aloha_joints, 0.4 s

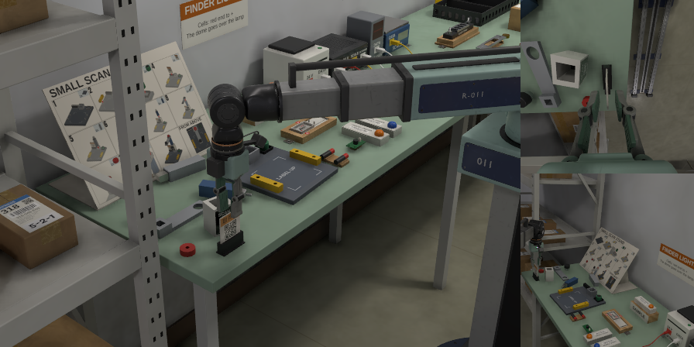R joints 42 89 103 98 0 -89 138, 542 -440 103, 0 0 -100, 0 100 0, 26. Torso joints 654. Base. Camera 1519 478 926, -66 -57 -49, -64 76 -1
[0.731, 1.550, 0.103, 0.098, 0.004, -1.548, 2.410, 0.27, 0.654, 0.000, 0.000, 0.000]

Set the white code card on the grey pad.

[0.728, 1.511, 0.103, 0.098, -0.006, -1.509, 2.414, 0.27, 0.654, 0.000, 0.000, 0.000]
